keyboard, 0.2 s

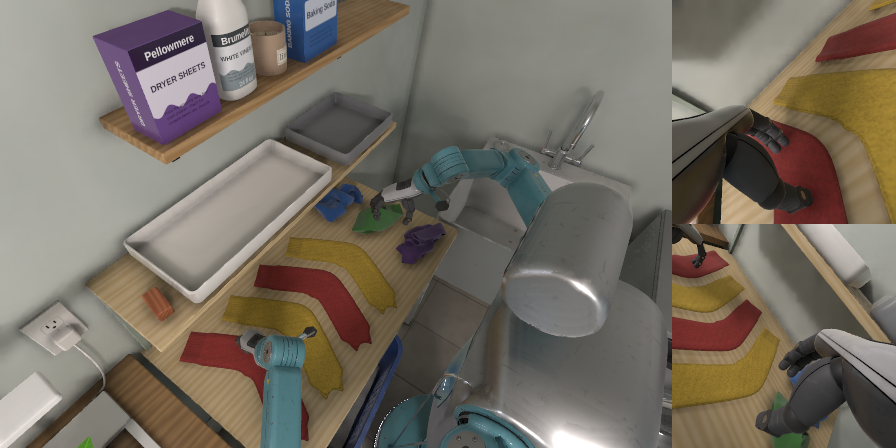R 171 725 666, 0 100 0, -97 0 25, 60, tips 15 9 124, 21 85 126, 4 85 125. L -161 902 356, 0 100 0, 82 0 -57, 61, tips 15 -9 125, 21 -85 126, 4 -85 125. Base. Camera 1787, 2 75 66, 100 -3 0

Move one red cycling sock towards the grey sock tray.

R> x1 L> f2 x1
